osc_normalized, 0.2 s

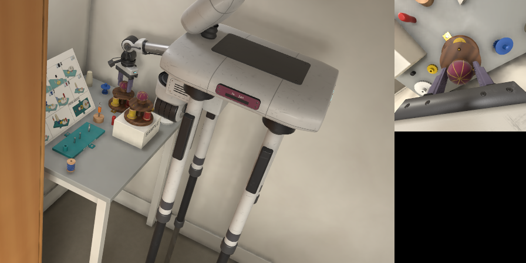R 615 -352 111, -1 0 -100, 93 -36 -1, 59. Base. Camera -188 1245 1170, 20 -80 -57, -90 -38 23

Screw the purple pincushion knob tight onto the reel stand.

[0.000, 0.000, 0.000, 0.012, -0.004, 0.635, -0.07, 0.000, 0.000, 0.000]
